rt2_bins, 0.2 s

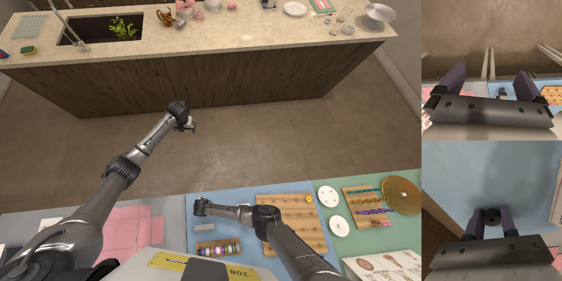R 162 50 14, 0 0 -100, -100 -9 0, 33. L 543 202 273, 0 0 -100, 0 -100 0, 94. Base. Camera 215 8 1002, 36 5 -93, 15 -99 0

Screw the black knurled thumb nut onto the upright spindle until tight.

0 128 128 140 128 128 129 175 128 128 128 128 128 128 0 128 128 128
